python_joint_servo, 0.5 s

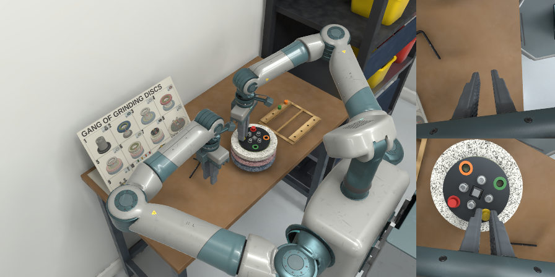R joints 111 42 -107 116 -78 81 60, 536 -201 129, 0 0 -100, -19 98 0, 14. L joints 96 23 -83 115 98 -96 -1, 494 39 147, 0 0 -100, -100 7 0, 22. Torso joints 660. Base. Camera -75 694 1275, 45 -51 -73, -77 -64 -2
right.servo_j([1.940, 0.737, -1.876, 2.028, -1.354, 1.406, 1.042])
right.gripper.move(0.014)
left.servo_j([1.670, 0.399, -1.452, 2.014, 1.718, -1.672, -0.017])
left.gripper.move(0.022)
torso.move(0.660)
base.move(0.000, 0.000, 0.000)

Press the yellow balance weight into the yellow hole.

right.servo_j([1.938, 0.737, -1.876, 2.025, -1.354, 1.406, 1.039])
right.gripper.move(0.032)
left.servo_j([1.668, 0.399, -1.452, 2.014, 1.716, -1.671, -0.018])
base.move(0.000, 0.000, -0.001)
